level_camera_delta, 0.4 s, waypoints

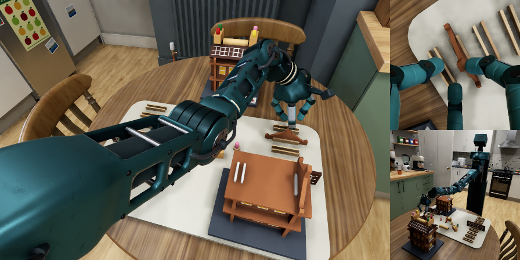R 260 484 473, 25 97 -7, -94 23 -25, 29, tips 0 -23 152, 19 11 152, -20 11 152. Base. Camera 588, -4 74 68, 100 5 0

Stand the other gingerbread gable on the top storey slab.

R499539500500500500501t500500500i500499500m501499500 B500500500
